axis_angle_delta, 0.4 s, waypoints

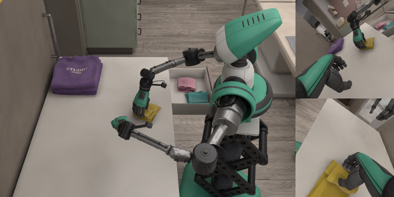R 482 31 851, -2 -18 -98, 15 97 -19, 41, tips 15 19 124, 21 75 126, 4 75 125, -13 75 121, -28 77 110. L 504 313 975, 11 -19 -98, -49 84 -22, 47, tips 15 -16 124, 21 -77 125, 4 -78 125, -13 -78 122, -28 -80 109. Base. Camera 134 1310 2139, 19 -72 -67, -97 -26 1

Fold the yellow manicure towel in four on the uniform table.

right position: -0.2 -1.3 -0.1; rotation: -1.00 0.00 0.00 2.7; gripper: 4.0; thumb: 0.0 0.0 0.0; index: 0.0 0.0 0.0; middle: 0.0 0.1 0.0; ring: 0.0 0.1 0.1; little: 0.0 0.0 0.0
left gripper: 4.7; thumb: 0.0 0.0 0.0; index: 0.0 -0.1 0.0; middle: 0.0 0.0 0.0; ring: 0.0 0.0 0.0; little: 0.0 -0.1 0.1
base: 0.0 0.0 0.0
